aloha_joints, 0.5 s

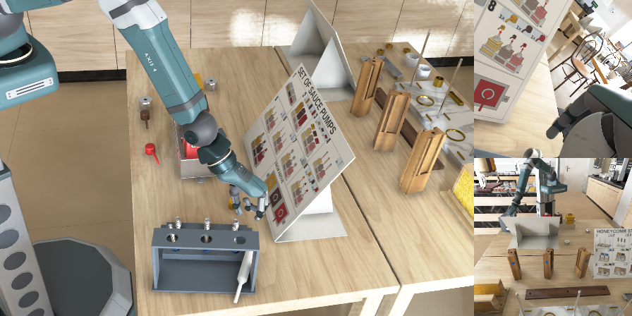R joints 70 57 91 -8 -3, 299 -607 919, -1 -7 -100, 39 -92 6, 17, tips 15 24 124, 15 69 126, 6 43 74. Torso joints 759. Base. Camera -292 -1109 1723, 56 53 -64, 72 -69 7
[1.216, 0.988, 1.583, -0.136, -0.055, 0.17, 0.015, 0.024, 0.124, 0.015, 0.069, 0.126, 0.006, 0.043, 0.074, 0.759, 0.000, 0.000, 0.000]

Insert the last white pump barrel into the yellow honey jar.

[1.223, 1.131, 1.378, -0.029, -0.207, 0.18, 0.015, 0.025, 0.124, 0.015, 0.069, 0.126, 0.006, 0.043, 0.074, 0.759, 0.000, 0.000, 0.000]
